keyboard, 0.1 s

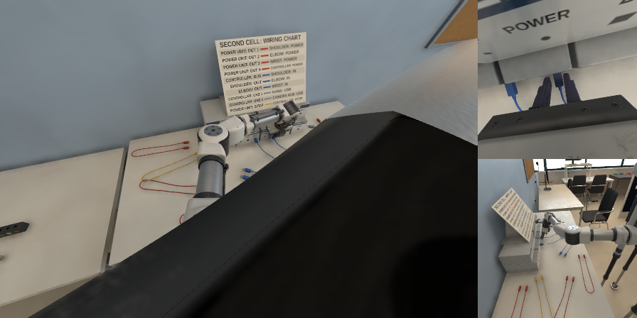R 185 593 639, -10 93 35, 96 -1 30, 25. Base. Head -37 51. Camera 634, 0 78 63, 100 0 0

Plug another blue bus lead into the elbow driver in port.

> d2 r2 s3
